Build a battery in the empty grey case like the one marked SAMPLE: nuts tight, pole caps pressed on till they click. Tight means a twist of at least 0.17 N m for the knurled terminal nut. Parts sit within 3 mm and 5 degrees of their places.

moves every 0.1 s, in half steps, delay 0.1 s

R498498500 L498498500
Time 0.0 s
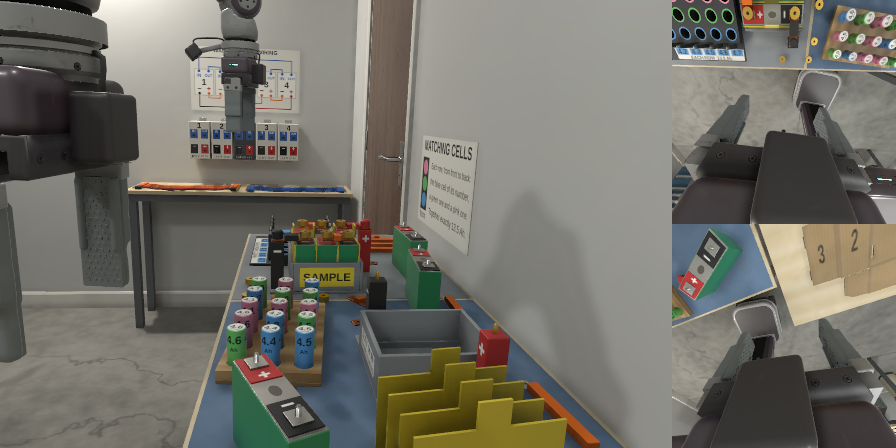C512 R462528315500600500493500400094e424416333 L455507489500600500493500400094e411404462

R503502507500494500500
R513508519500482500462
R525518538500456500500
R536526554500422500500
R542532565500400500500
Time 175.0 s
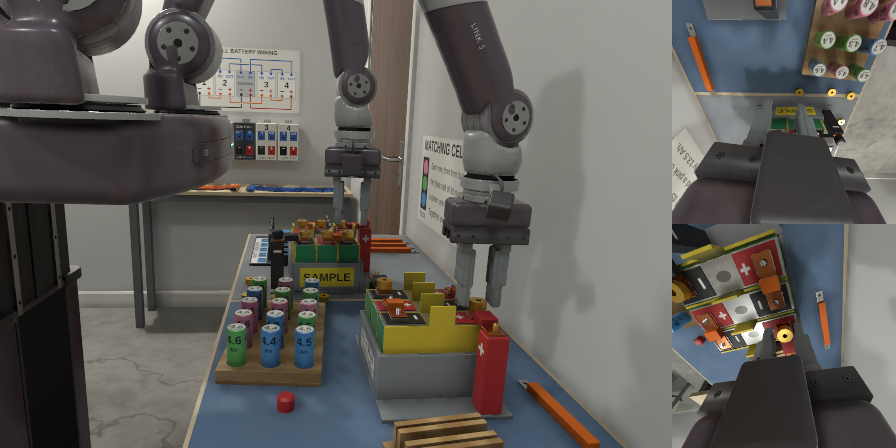C512 R549556397500600500597500522029e509444382 L510545460500600500400500508034e487422458

R499498497500388500500
R498500499500388500500
R498500499500388500500
R498498499500388500500
R498498499500414500472
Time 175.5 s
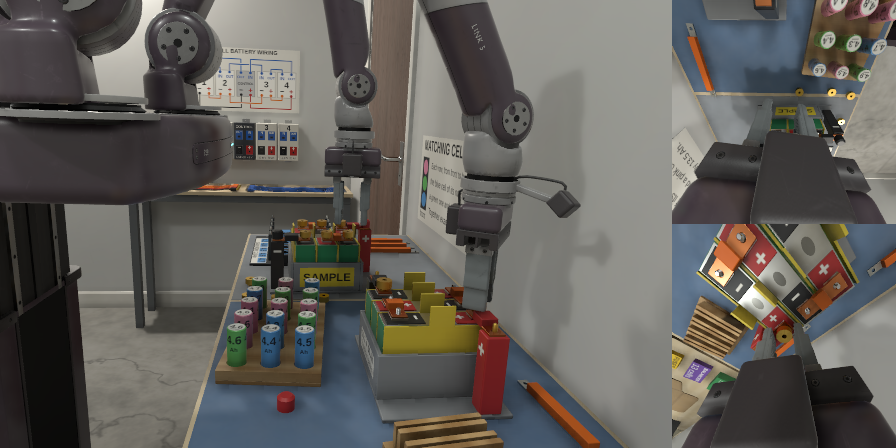C512 R549556396500600500528500596029e509445383 L510545460500600500400500508034e487422458

R498498499501458498500
hold
hold
R498498499500526500500
R498498499500572500500
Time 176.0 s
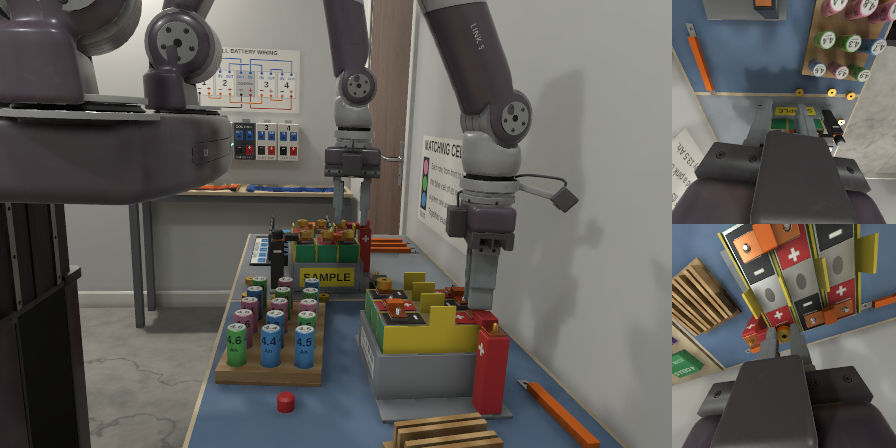C512 R549556396500600500517500599020e509444383 L510545460500600500400500508034e487422458

R498498499500602500500
R498498499500610500500
R498498499500610500500
R498498499500614500500
R498498499500612500500
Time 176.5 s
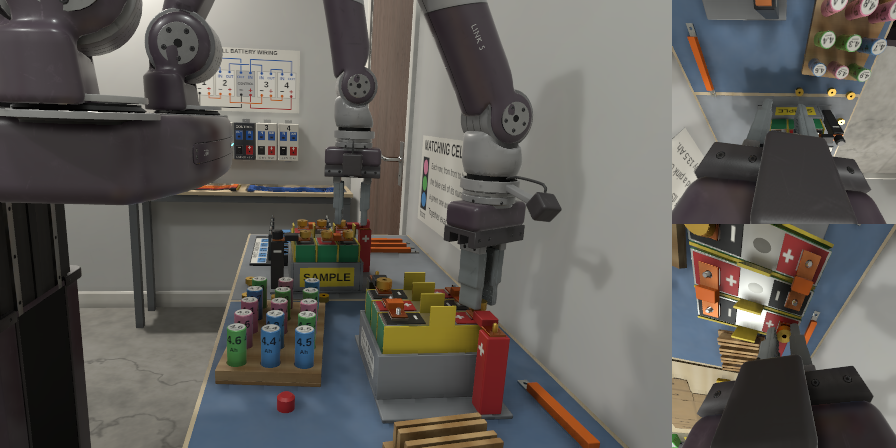C512 R550556396500600500593500538020e509444383 L510545460500600500400500508034e487422458

R496498499500612500500
R496498499500612500500
R496498499500612500500
R496498499500612500500
R496498499500612500500
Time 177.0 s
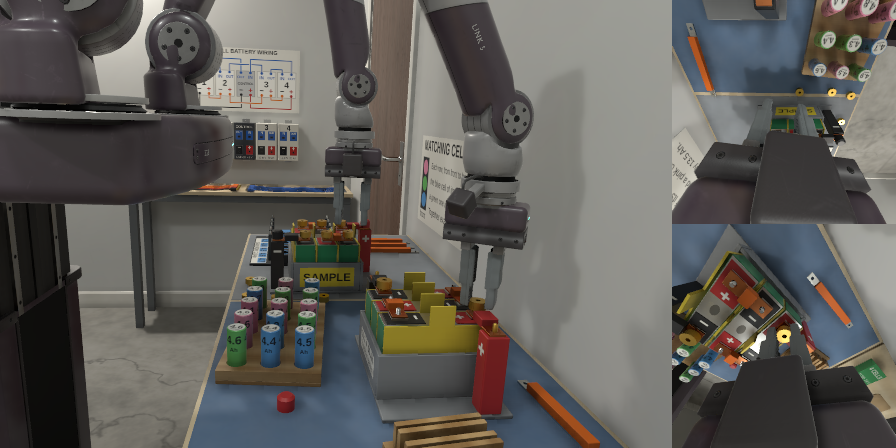C512 R550556396500600500578500438020e509444383 L510545460500600500400500508034e487422458

R496498499500612500500
R496498499500612500500
R496498499500612500500
R496500499500612500500
R496500499500612500500
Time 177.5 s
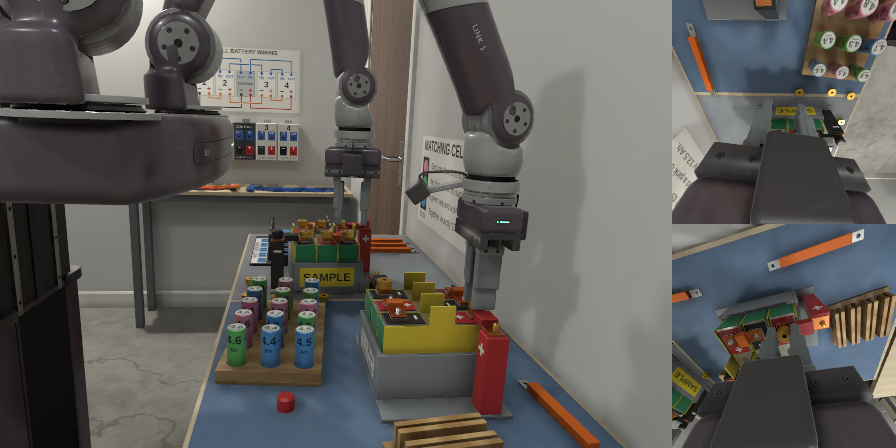C512 R550556396500600500485500401020e509445382 L510545460500600500400500508034e487422458

R496500501500614500500
R496500501500612500500
R496500501500610500500
R496500501500612500500
R496500501500610500500
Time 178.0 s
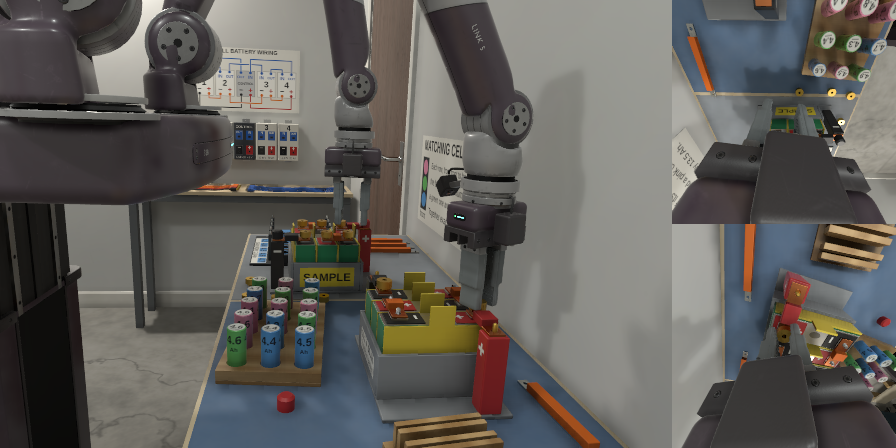C512 R550556396500600500406500465020e509445383 L510545460500600500400500508034e487422458

R496500501500612500500
R496500499500612500500
R498500499500614500500
R497500501500612500500
R497500501500584500500
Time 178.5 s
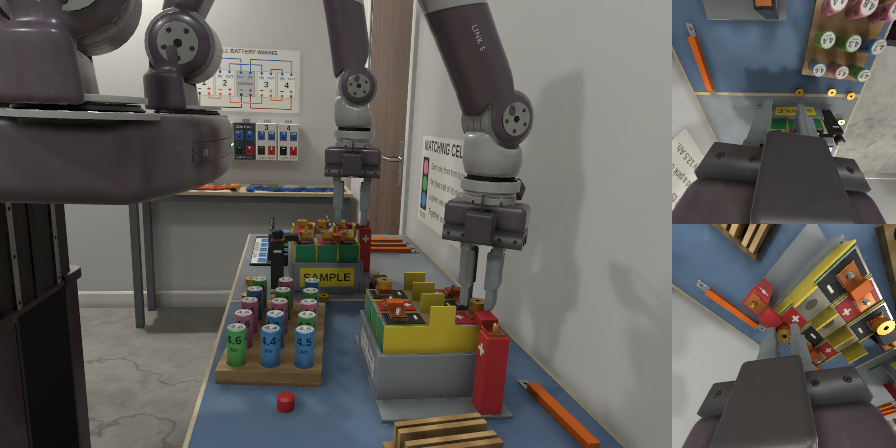C512 R549556396500600500424500564020e509445383 L510545460500600500400500508034e487422458

R497500501501542498500
hold
hold
R498500499500500500510
R498500499500500500509
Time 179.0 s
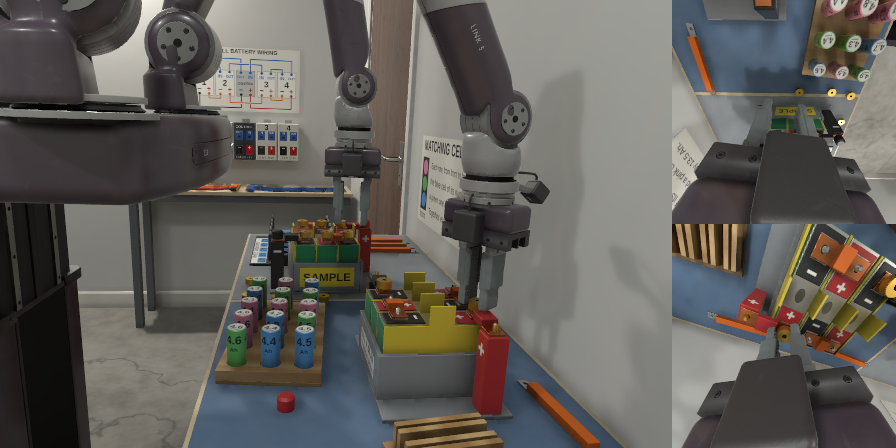C512 R549556396500600500437501578020e509445383 L510545460500600500400500508034e487422458

hold
hold
R498496499502492501500
R498496499502452501500
R498496499500410500500
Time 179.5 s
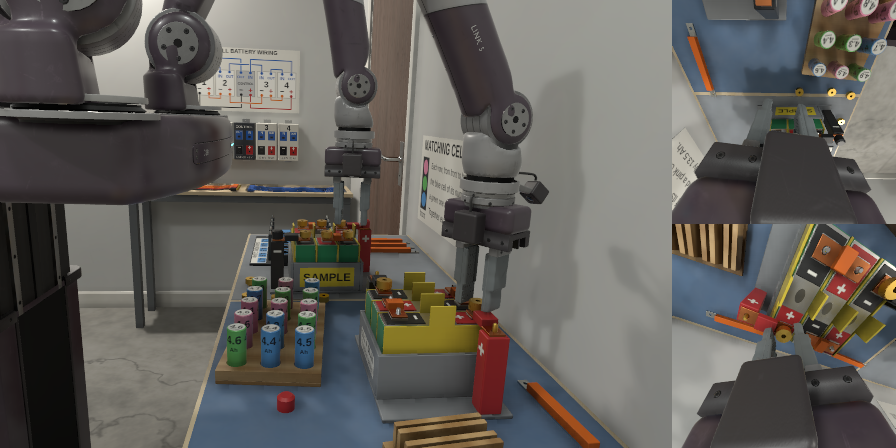C512 R549556396500600500426500568029e509445382 L510545460500600500400500508034e487422458

R498498499500390500500
R498498499500388500500
R499498497500388500500
R498498499500388500500
R498498499500388500500
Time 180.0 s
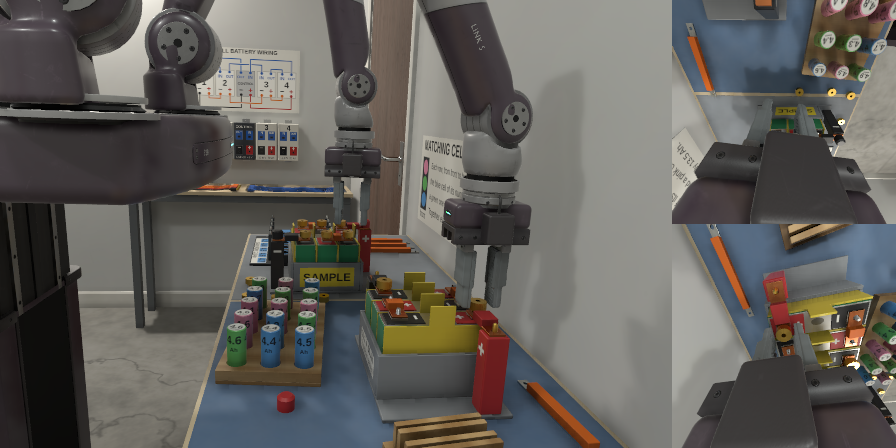C512 R549556396500600500405500470029e509444383 L510545460500600500400500508034e487422458

R498498499500388500500
R499498497500388500500
R498498499500388500500
R498498499500386500500
R498498499499388502500
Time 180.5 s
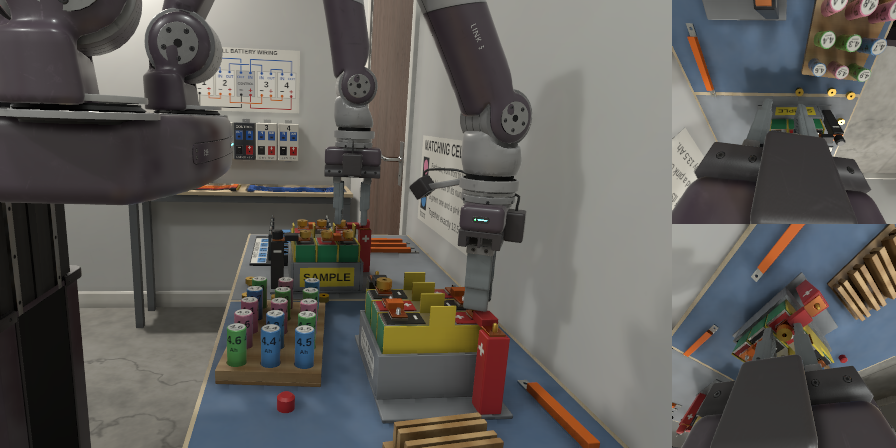C512 R550556397501600500479500402029e509444383 L510545460500600500400500508034e487422458

R499498497499388502500
R498498499500388500500
R498498499500390500500
R496498499500388500500
R496498499500388500500
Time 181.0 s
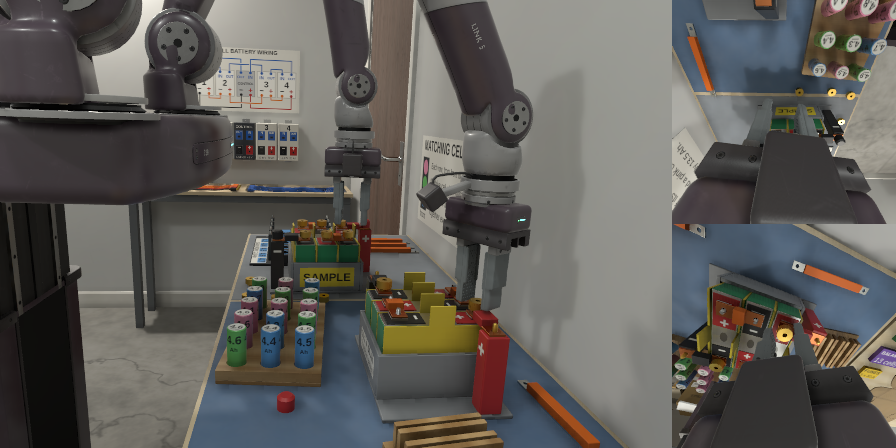C512 R549556396500600500575500434029e509444383 L510545460500600500400500508034e487422458

R498498499500388500500
R498498499500388500500
R499498497500388500500
R499498497500388500500
R498500499500388500500
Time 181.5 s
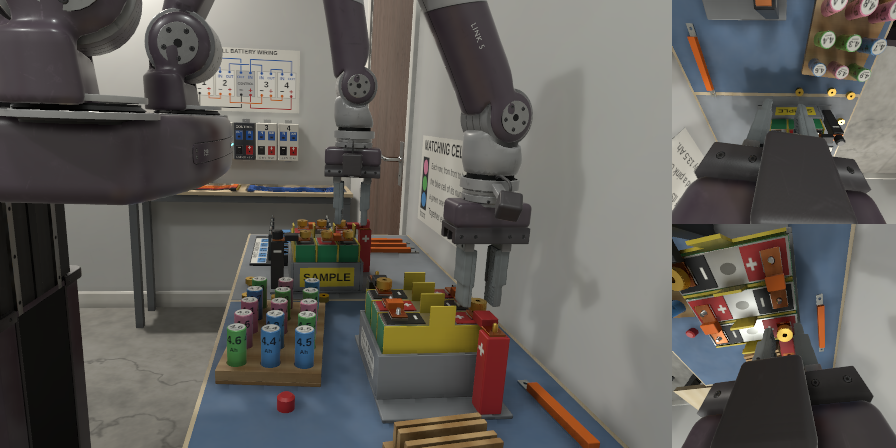C512 R549556396500600500595500532029e509444383 L510545460500600500400500508034e487422458

R498500499500388500500
R498500499500386500500
R498498499500388500500
R498498499500394500472
R498498499500434500500
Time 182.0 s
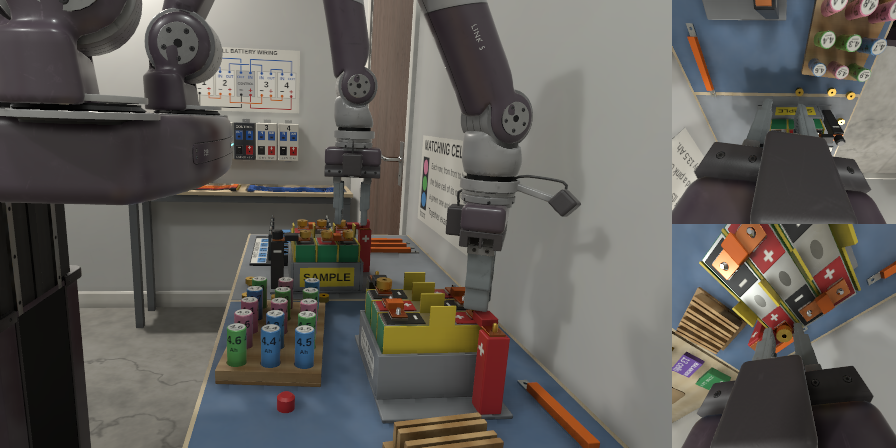C512 R549556396500600500520500598021e509444383 L510545460500600500400500508034e487422458

hold
hold
R498498499500508500500
R498498499500546500500
R498498499500588500500
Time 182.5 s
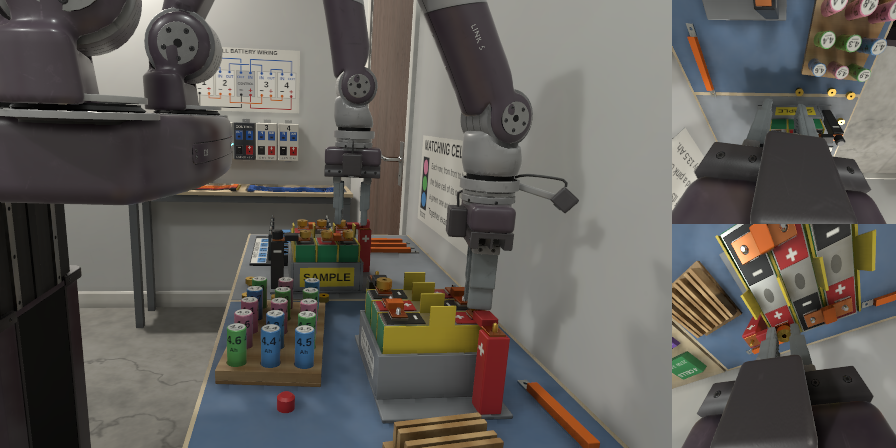C512 R549556396500600500525500597020e509444383 L510545460500600500400500508034e487422458

R498498499500608500500
R498498499500612500500
R498498499500612500500
R498498499500612500500
R498498499500612500500
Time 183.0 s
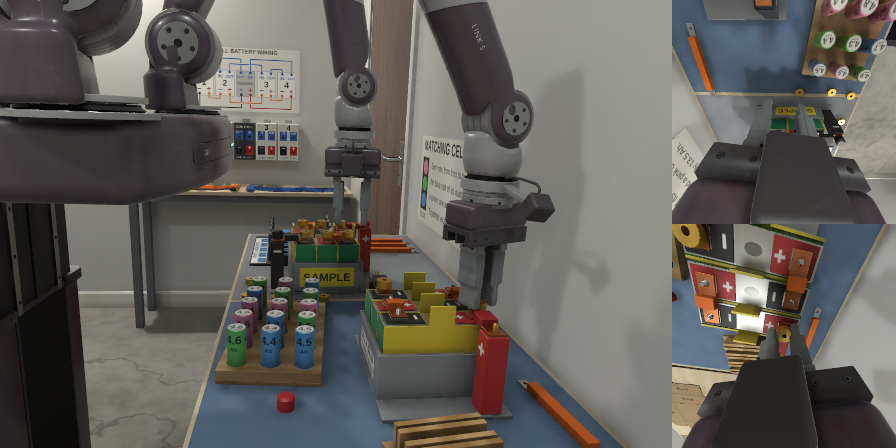C512 R550556397500600500596500527020e509444383 L510545460500600500400500508034e487422458

R496498499500612500500
R496500499500610500500
R496500499498612499500
R496500499498612499500
R496500499500612500500
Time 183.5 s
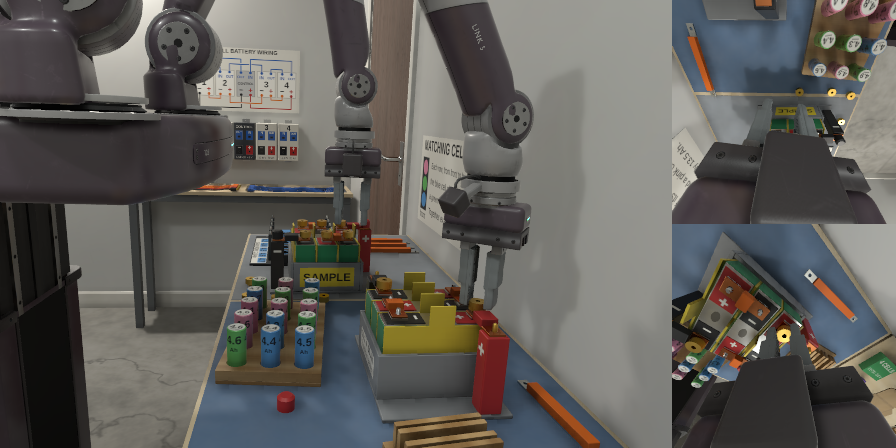C512 R550556397500600500572500430020e509444383 L510545460500600500400500508034e487422458

R496500499500614500500
R496500499500612500500
R496500499500612500500
R496500499500612500500
R496500499500612500500
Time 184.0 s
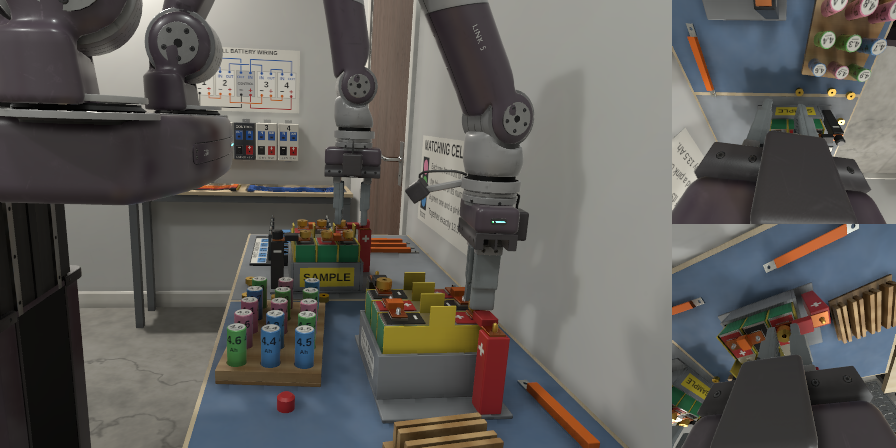C512 R550556396500600500474500403020e509445382 L510545460500600500400500508034e487422458

R496500501500612500500
R496500501500612500500
R496500501500612500500
R496500501500612500500
R496500501500612500500
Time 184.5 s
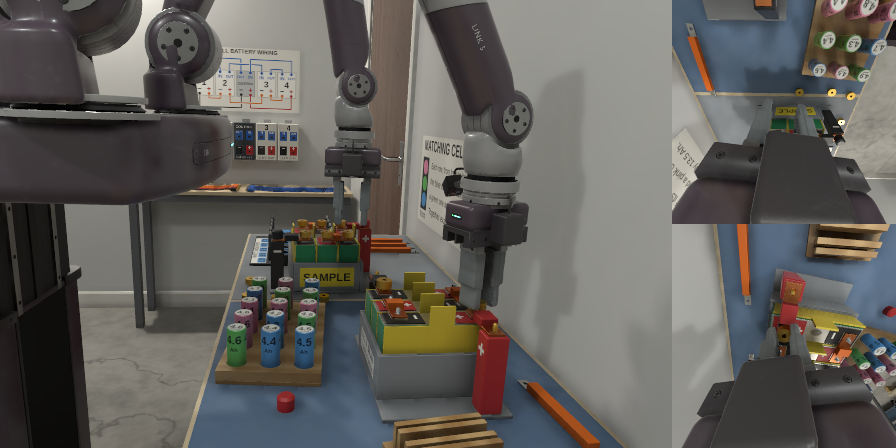C512 R550556396500600500403500475020e509445383 L510545460500600500400500508034e487422458

R496500499500612500500
R498500499500612500500
R497500501500612500500
R497500501500602500500
R497500501500566500500
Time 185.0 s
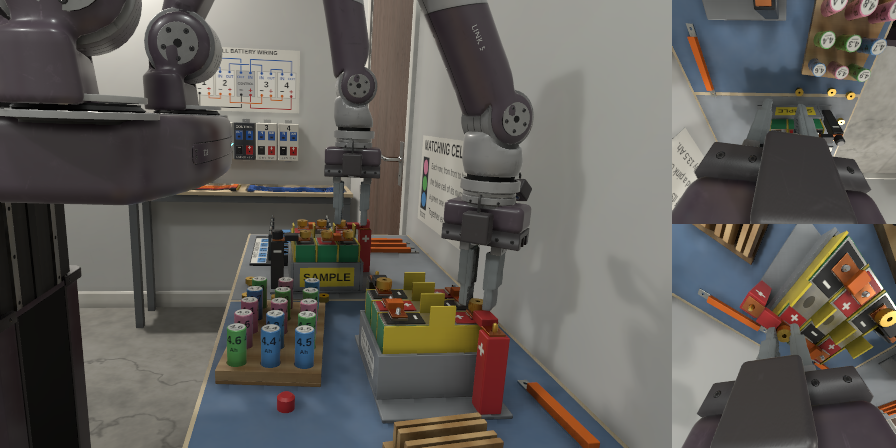C512 R549556396500600500429500571020e509445383 L510545460500600500400500508034e487422458

hold
hold
R498500499501500498500
hold
hold
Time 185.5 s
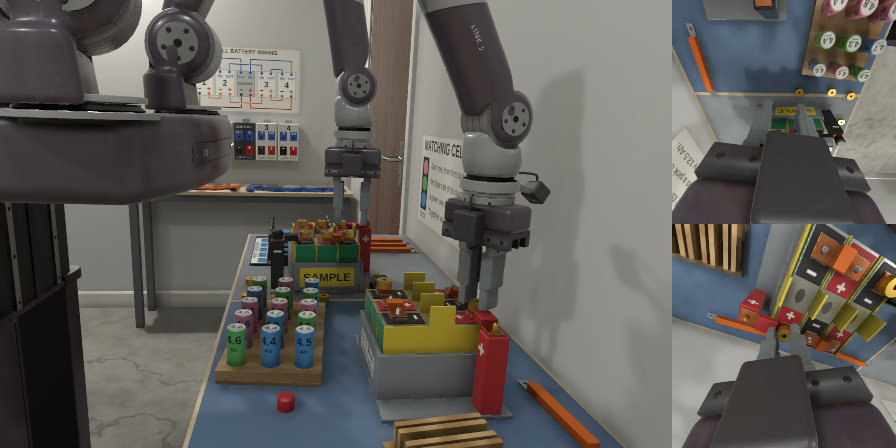C512 R549556396500600500437500578020e509444382 L510545460500600500400500508034e487422458

R498500499500498500510
R498500499500498500509
hold
R498498499500500500500
R498496499500492500500
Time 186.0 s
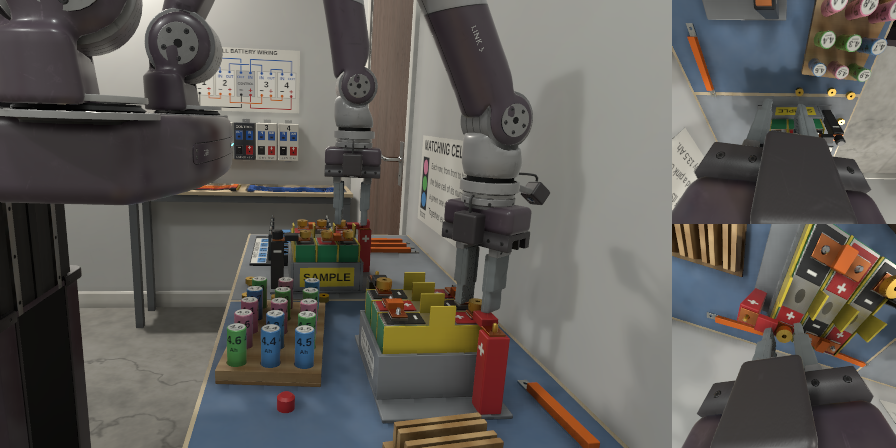C512 R549557396500600500437500577029e509445382 L510545461500600500400500508034e487422458

R498496499500454500500
R498496499500412500500
R498496499500392500500
R498498499500388500500
R498498499500388500500
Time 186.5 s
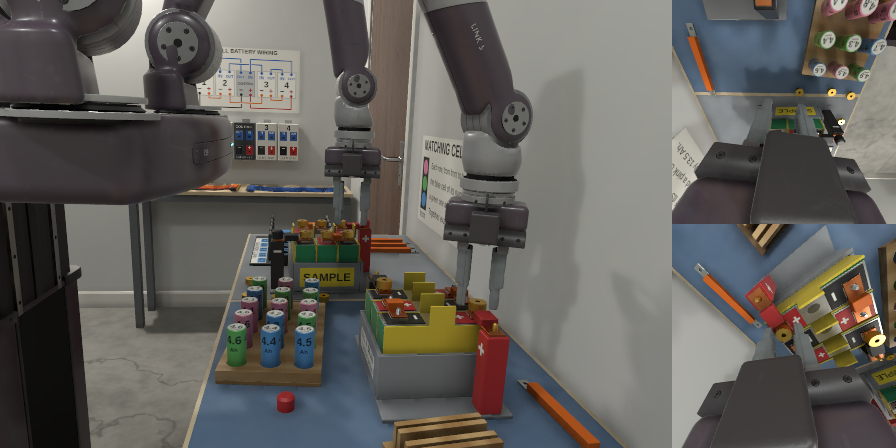C512 R549556396500600500401500513029e509444383 L510545460500600500400500508034e487422458

R498498499500386500500
R498498499500388500500
R499500497500390500500
R499500497500388500500
R498498499499388502500
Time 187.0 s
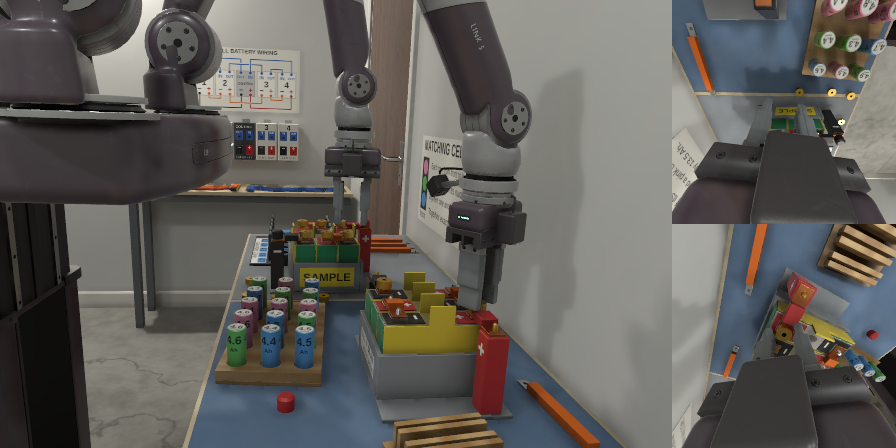C512 R550556396501600500441500419029e509444383 L510545460500600500400500508034e487422458

R498498499499388502500
R498498499502388501500
R498498499502388501500
R498498499500386500500
R498498499500388500500
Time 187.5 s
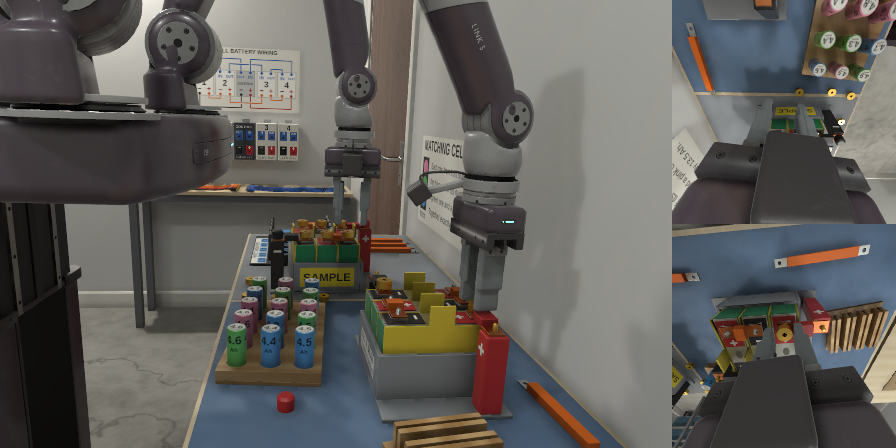C512 R549556396500600500541500409029e509444383 L510545460500600500400500508034e487422458

R498498499500388500500
R498498499500388500500
R498498499500388500500
R499498497500390500500
R499498497500388500500
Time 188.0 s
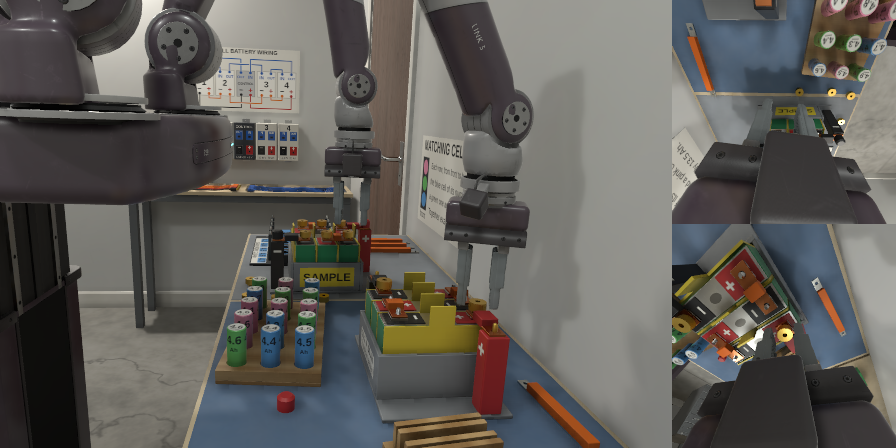C512 R549556396500600500600500491029e509444383 L510545460500600500400500508034e487422458

R498500499500388500500
R498500499501388498500
R498498499503390499500
R498498499500388500500
R498500499500388500500
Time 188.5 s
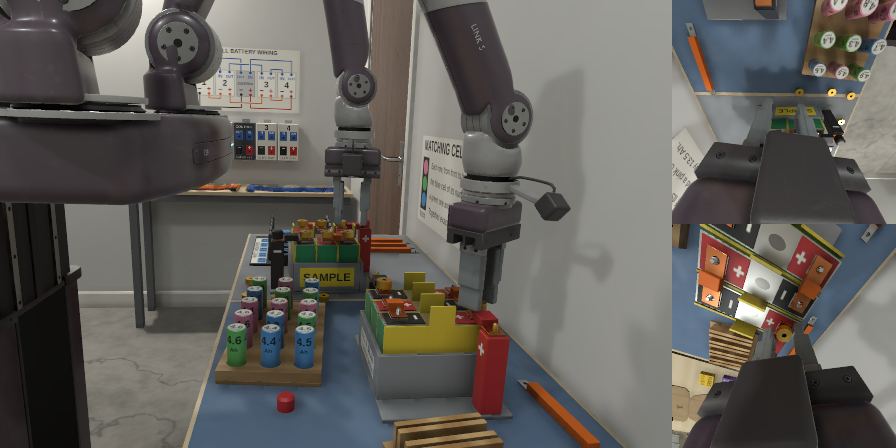C512 R550556396500600500557500582029e509444383 L510545460500600500400500508034e487422458

R498500499500396500472
R499498497500436500500
R498498499500478500500
hold
R498498499500508500500
